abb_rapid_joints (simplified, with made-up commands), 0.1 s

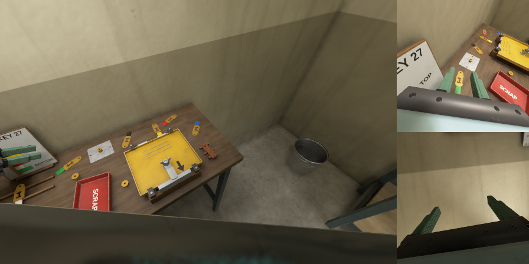R joints 102 38 -36 119 -106 81 29, 449 -107 1419, 70 62 -36, -69 72 -9, 110. L joints -3 113 -46 92 -137 -47 41, 369 577 981, 70 -46 -54, -55 -84 0, 37. Torso joints 499. Base. Camera 116 6 1421, 66 5 -75, 7 -100 0
T_ROB_R: MoveAbsJ [101.7,38.0,-36.2,118.6,-106.0,81.4,28.8], v10, fine, tool0;
T_ROB_R: g_MoveTo 110.0;
T_ROB_L: MoveAbsJ [-3.4,112.6,-45.9,91.6,-137.2,-46.9,41.1], v10, fine, tool0;
T_ROB_L: g_MoveTo 36.8;
Set_torso [499.2];
Set_base [0.0,0.0,0.0];

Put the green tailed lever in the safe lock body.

T_ROB_R: MoveAbsJ [101.7,37.9,-36.3,118.6,-106.1,81.5,28.9], v10, fine, tool0;
T_ROB_L: MoveAbsJ [-4.6,110.8,-44.6,90.5,-138.0,-46.4,40.8], v80, fine, tool0;
T_ROB_L: g_MoveTo 30.8;
Set_base [-0.2,0.1,0.0];
